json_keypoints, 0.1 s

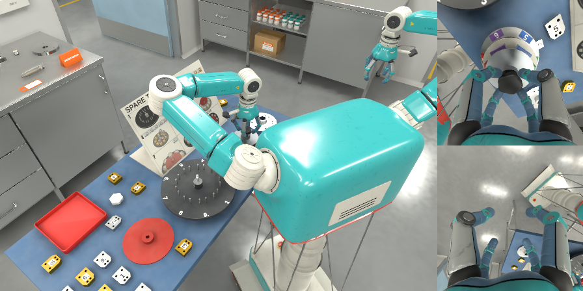R 277 -410 269, 0 0 -100, 0 100 0, 71, tips 0 -42 123, 42 0 123, 0 42 123, -42 0 123. L 340 109 135, 0 -1 -100, 65 76 0, 40, tips 0 27 123, 27 0 123, 0 -26 123, -26 0 123. Base. Camera -421 544 908, 66 -28 -70, -40 -91 -2
{"right": {"points": [277.5, -410.3, 389.1, 277.4, -455.6, 269.1, 277.4, -365.0, 269.2], "thumb": [0.0, -42.0, 123.3], "index": [42.0, 0.0, 123.3], "middle": [0.0, 42.0, 123.3], "ring": [-42.0, 0.0, 123.3]}, "left": {"points": [339.3, 110.0, 255.0, 359.2, 131.8, 134.9, 320.2, 86.6, 135.0], "thumb": [0.0, 27.1, 123.0], "index": [27.0, 0.0, 123.3], "middle": [0.0, -26.0, 122.9], "ring": [-26.2, 0.0, 123.5]}, "base": [0.0, 0.0, 0.000]}

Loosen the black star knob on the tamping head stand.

{"right": {"points": [277.5, -410.3, 388.9, 277.5, -455.5, 268.9, 277.5, -365.0, 269.0], "thumb": [0.0, -41.8, 123.4], "index": [42.5, 0.0, 123.6], "middle": [0.0, 42.4, 123.6], "ring": [-42.5, 0.0, 123.6]}, "left": {"points": [338.6, 110.5, 254.7, 372.0, 122.9, 134.8, 306.3, 96.7, 134.6], "thumb": [0.0, 31.7, 122.9], "index": [31.8, 0.0, 123.2], "middle": [0.0, -31.6, 122.9], "ring": [-32.0, 0.0, 123.5]}, "base": [0.3, 0.0, 0.000]}
